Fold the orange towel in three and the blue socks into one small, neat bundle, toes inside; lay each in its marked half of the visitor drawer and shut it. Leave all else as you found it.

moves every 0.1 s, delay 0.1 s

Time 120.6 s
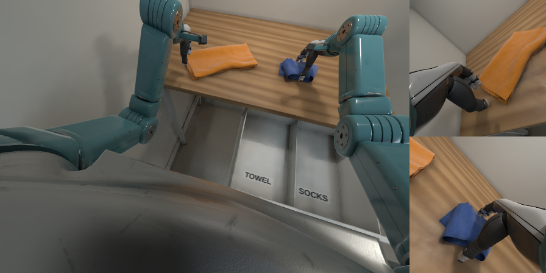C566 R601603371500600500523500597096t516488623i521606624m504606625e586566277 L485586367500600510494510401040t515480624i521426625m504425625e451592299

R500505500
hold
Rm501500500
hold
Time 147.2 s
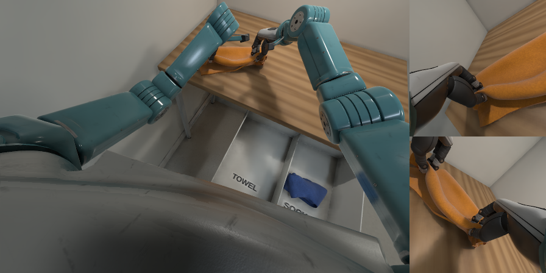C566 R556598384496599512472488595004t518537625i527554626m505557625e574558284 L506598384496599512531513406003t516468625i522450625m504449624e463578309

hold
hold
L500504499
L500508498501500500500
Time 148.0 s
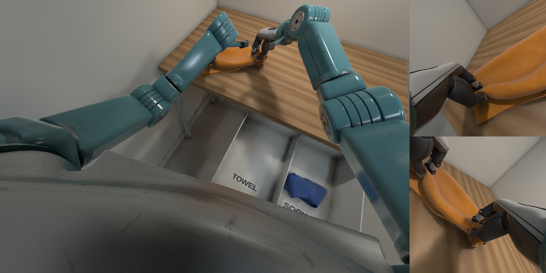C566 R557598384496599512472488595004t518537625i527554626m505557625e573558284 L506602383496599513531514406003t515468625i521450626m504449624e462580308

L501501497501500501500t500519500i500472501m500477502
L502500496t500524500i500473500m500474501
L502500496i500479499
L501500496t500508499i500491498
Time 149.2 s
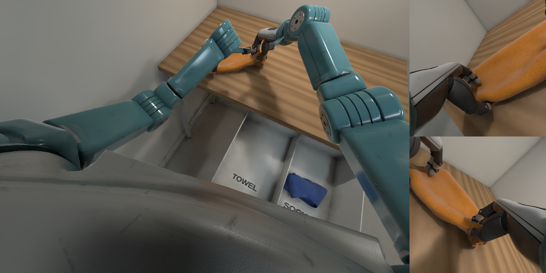C566 R557598384496599512472488595004t518537625i527554626m505557625e573558284 L508602378495599515531516406056t515489624i521418625m504418625e462583306

L501499496
L501500496501500500500
L502500496
L501500497
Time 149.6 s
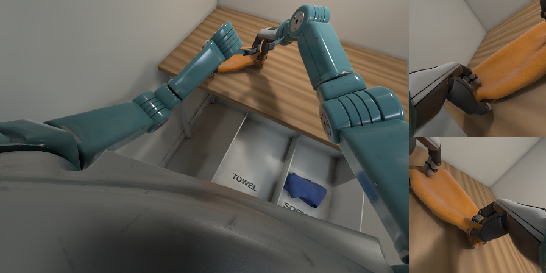C566 R557598384496599512472488595004t518537625i527554626m505557625e573558284 L508602377495599516531517407056t515489624i521418625m504418625e462583305

L501500498
hold
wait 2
L500503500500500501500
L500505500
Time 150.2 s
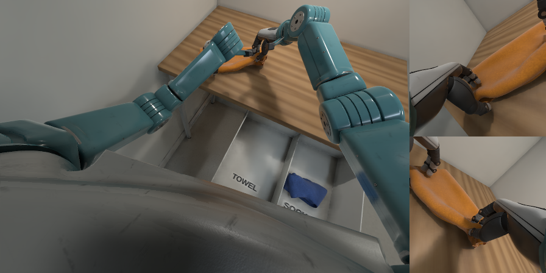C566 R557598384496599512472488595004t518537625i527554626m505557625e573558284 L509602376495599516531517407056t515489624i521418625m504418625e462584305

L500506500
L500506501
hold
hold
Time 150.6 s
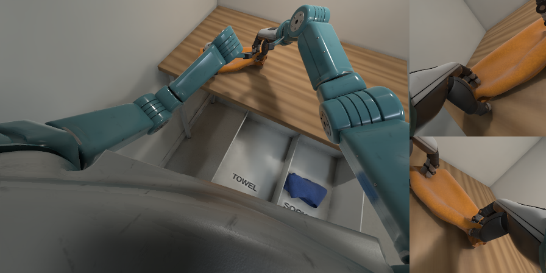C566 R557598384496599512472488595004t518537625i527554626m505557625e573558284 L509604376494598516531517407056t515489624i521418625m504418625e462584304

L500503500501500501500t501500500
hold
Lm500499501
hold
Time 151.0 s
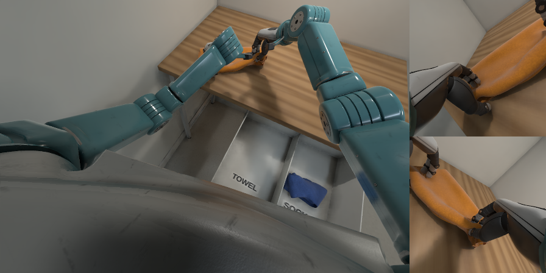C566 R557598384496599512472488595004t518537625i527554626m505557625e573558285 L509604376494598517531518407056t514488624i521418625m504418625e462584304

L499504501
Lt501500500m500501500
L499504500503500501500t501493500i500505500m500503499
L499504501505500502500t501486499i500509500m500505499
L499505502505499502500t502476497i499514499m500508499
L498504503505499502500t502479496i499513498m500508499
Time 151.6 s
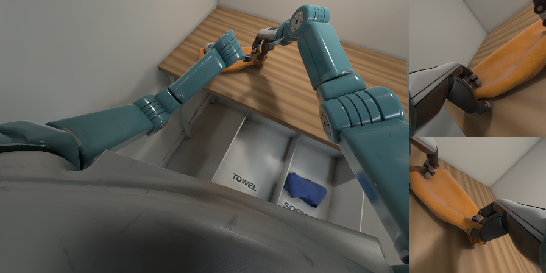C566 R557598384496599512472488595004t518537625i527554626m505557625e573558285 L509604376493598521531522407044t515481624i521424625m504421625e462585304

L499502503505500502500t502478494i499516496m500511498
L499502503505500502500t501484495i500514496m500510498
L499503503505500502500t501488497i500511498m500509499
L499504503505500502500t500492498i500509498m500507499
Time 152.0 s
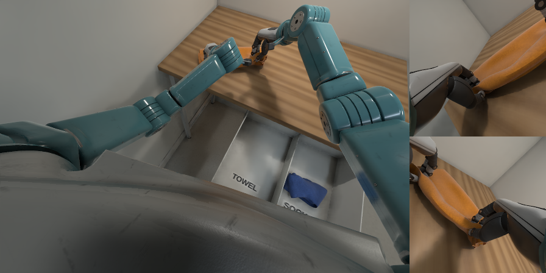C566 R557598384496599512472488595004t518537625i527554626m505557625e573558285 L508605378490596528530529409009t517459619i520438622m504433623e461586303

L498504503505500501500t500491498i500510498m500506500
L498505504504500501500t500490496i500511497m500506499
L498504504504500502500t500489496i500511497m500506499
L498503503504500502500t500488495i500512496m500507498
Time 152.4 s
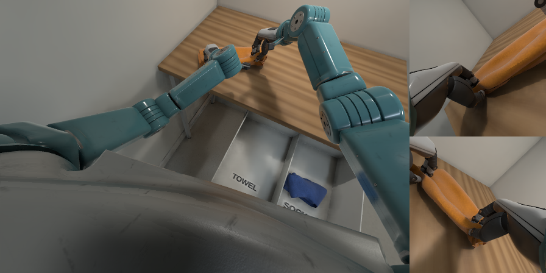C566 R557598384496599512472488595004t518537625i527554626m505557625e573558285 L508605379488593534530536412005t517458620i521440624m504437623e460587303

L498504503504500502500
L498504504503500501500t500487496i499513496
L498503504m501506499
L498504503t500486495
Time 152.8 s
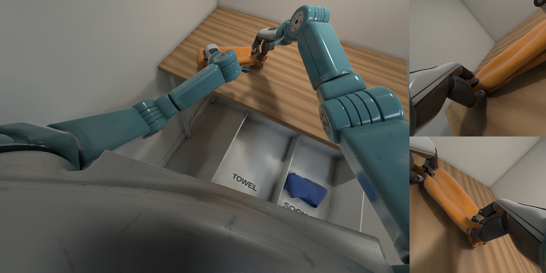C566 R557598384496599512472488595004t518537625i527554626m505557625e573558285 L507605380487591540529542414004t517458621i521440624m504439624e459587302

L498504503t501485494i500515495m501507498
Lm500508498
Lm500508497
Lt500484493i499515494
hold
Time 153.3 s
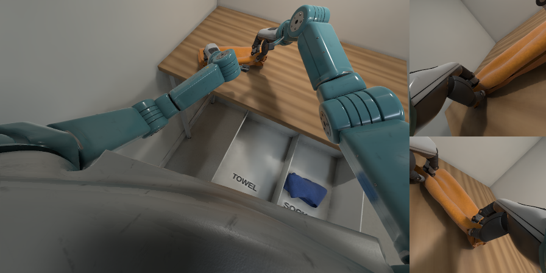C566 R557598384496599512472488595004t518537625i527555626m505557625e573558285 L507605381487591540529542414003t517458621i521440625m504440624e459587302

hold
R500494502500500498500 L498493505493501497500
R500488504499501497500 L498482510487502494500
R500485505498502496500e497481506 L499475513485503492500
R500485504498502496500e497479506 L500473511485503492500
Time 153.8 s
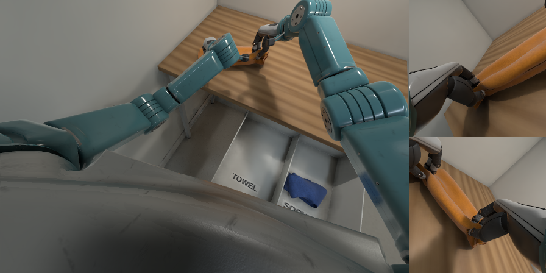C566 R557595384499599511472489596004t518537625i527554625m505557625e573556285 L507601383492595529529530409003t517459621i521440625m504440624e460585304

R501485503498502496500e496479506 L500472511486503491500i499515494
R500486503498502497500t501527488m500491496e493480505 L500474510487503492500
R500491502 L500483506491502495500t501483493
hold
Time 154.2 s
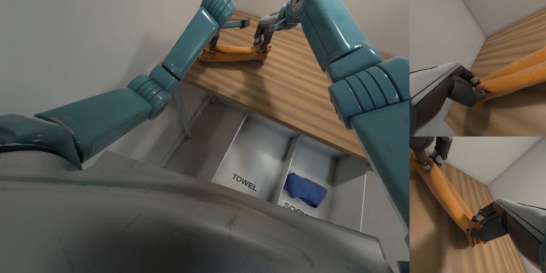C566 R557589386504600508475493597004t518537625i527554625m504556625e571547288 L507590387504599510527508404003t517459622i521441625m504441624e463575311

R501500500500500499500 Lm500507498
Lt501482492i499515494
hold
Li500516494m501507497
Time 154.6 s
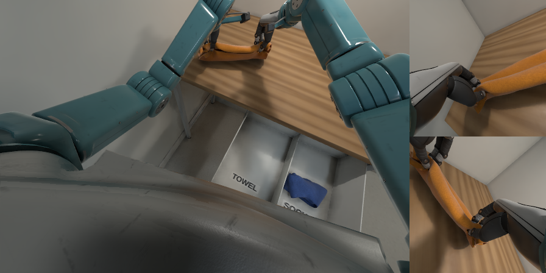C566 R557588386505600508475494597004t518537625i527554625m504556625e570546288 L507589387505600508527506404003t517459622i520441625m504442624e464573312

hold
Lt501481492
hold
R500498499 L500498500501501499500
R501489494502502500500 L502488499503503498500
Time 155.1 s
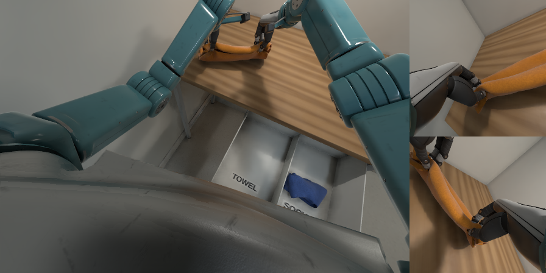C566 R557588386505600508475494597004t518537625i527554625m504556625e570546288 L507589387505600508527507404003t518459622i522442625m504442625e464573312

R503479487504505499500 L505477498505506498500m500508497
R505473482505506498500 L506471497506508497500e492496505
R505467478505507497500 L507465496508509496500e483491510
R504461475506509497500 L507459497510511495500t500480492i498516494e476485515
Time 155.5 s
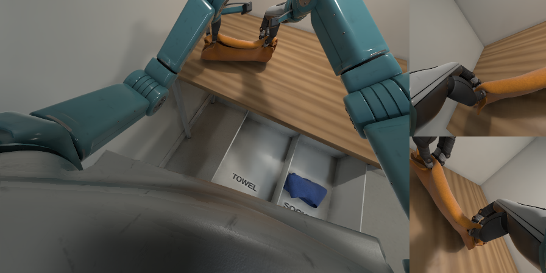C566 R559579380508599513482488598004t517537625i527554625m504556625e580551285 L509580386510598515518513403002t518459622i522441625m504442625e462573313

R503469480505507498500 L506468497507509496500e481486512
R502485490 L503486498503504498500i498517493
Lt500480491m501508496
L500500501i499518493
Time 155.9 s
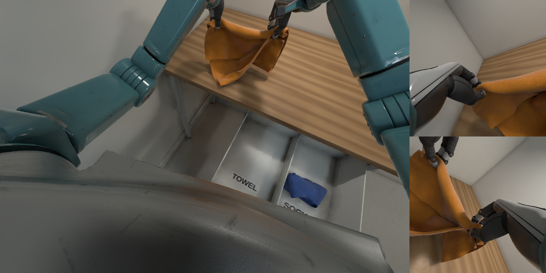C566 R560569374512598518489483598003t517537625i527554625m504557625e589551281 L512569385516596522510521403002t518458623i521441625m503442625e455568318

R500500500500500500500 Li499518493
hold
Lm501509496
hold
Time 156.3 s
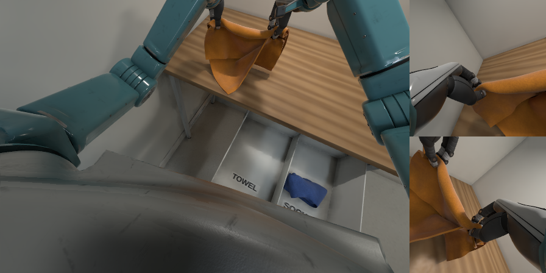C566 R560569374512598518489483598003t517537625i527554625m504557625e589551281 L512569385516596522510521403002t519459623i522441626m504442625e455568318

hold
hold
hold
hold
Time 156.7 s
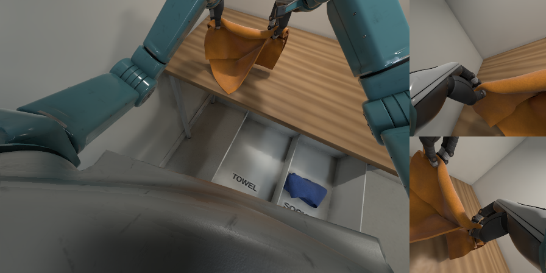C566 R560569374512598518489483598003t517537625i527554625m504557625e589551281 L512569385516596522510521403002t519459623i522441626m504442625e455568317

hold
hold
hold
hold
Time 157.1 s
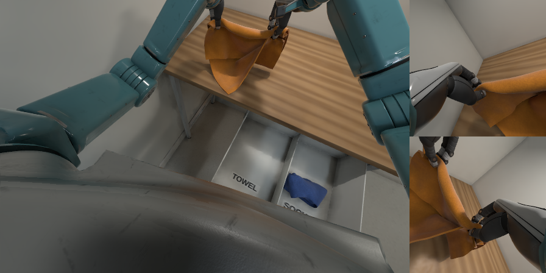C566 R560569374512598518489483598003t517537625i527554625m504557625e589551281 L512569385516596522510521403002t519459623i522441626m504442625e455568317

hold
hold
B496503496
B486510484
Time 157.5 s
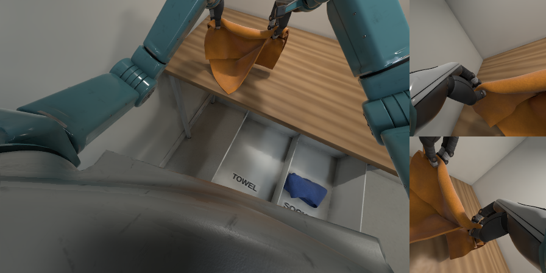C566 R560569374512598518489483598003t517537625i527554625m504557625e589551281 L512569385516596522510521403002t519459623i522441626m504442625e455568317

B475519471
R498497498 B468524465
B469522467
B479514478
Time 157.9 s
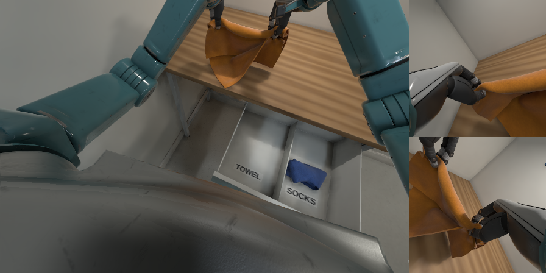C566 R560569374512598518489483598003t516537625i527554625m504557625e590551284 L512569385516596522510521403002t519459623i522441626m504443625e456568319

hold
hold
hold
hold
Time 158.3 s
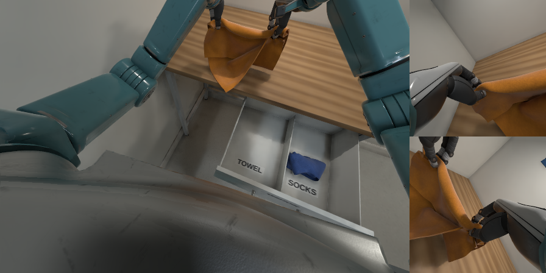C566 R560569374512598518489483598003t516537625i527554625m504557625e588551281 L512569385516596522510521403002t519459623i522441626m504443625e455568317

hold
hold
hold
hold
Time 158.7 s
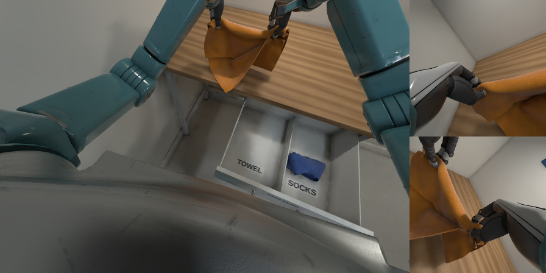C566 R560569374512598518489483598003t516537625i527554625m504557625e588551281 L512569385516596522510521403002t519459623i522441626m504443625e455568317

hold
hold
R507507494503504501500 L510507504502506503500e496495503
R514514488506509502500 L520513506504512506500e497493504
